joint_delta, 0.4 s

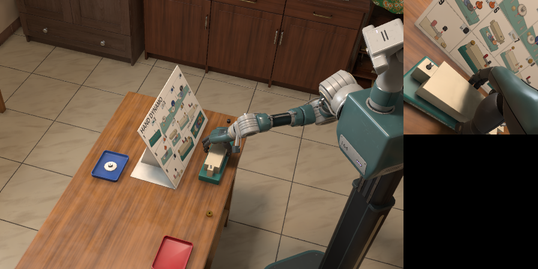R joints -29 28 19 118 3 -69 39, 324 -434 66, -9 -13 -99, 78 -63 1, 74, tips 15 2 124, 24 91 125, 7 91 125, -10 40 66, -21 39 59. Torso joints 804. Base. Camera 969 752 1481, -31 -64 -70, -92 38 6

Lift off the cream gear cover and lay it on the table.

R499501491488493514509498t500503500i500497500m499497500r500500500l499500500 B500500500
